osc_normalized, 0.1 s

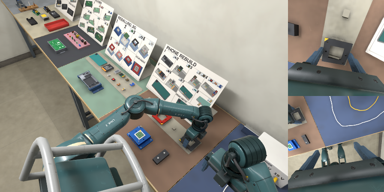R 393 -139 272, 0 0 -100, 0 -100 0, 110. L 570 97 21, -10 5 -99, 99 11 -9, 79. Base. Camera 74 -171 890, 41 55 -73, 81 -59 1

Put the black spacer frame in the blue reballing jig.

[0.000, 0.000, 0.000, 0.000, 0.000, 0.000, -1.00, -0.022, 0.021, 0.069, -0.004, -0.005, -0.066, -0.26, 0.000, 0.000, 0.000]
